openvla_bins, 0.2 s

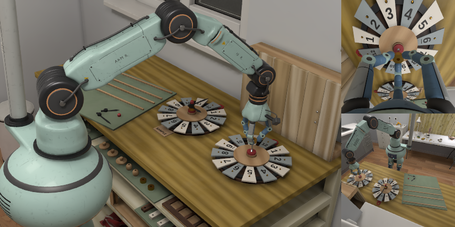R 287 86 1560, 1 86 51, -100 4 -6, 21, tips 0 -18 146, 16 9 146, -16 9 146. Base. Camera 974, 0 -86 -51

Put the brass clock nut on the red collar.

128 131 130 128 128 128 11 128 128 128 128 128 128 128 128 128 128 128 128
